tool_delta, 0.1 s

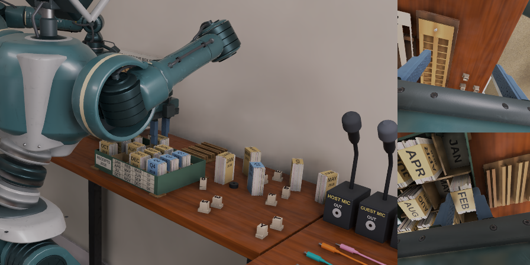R -91 496 1476, 0 100 0, 67 0 74, 32. L -319 391 1634, -1 100 0, -67 -1 -74, 110. Base. Camera 1377, 2 30 95, 100 -5 0

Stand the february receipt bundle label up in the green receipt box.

R500500504500500500489 L500500500 B500500500
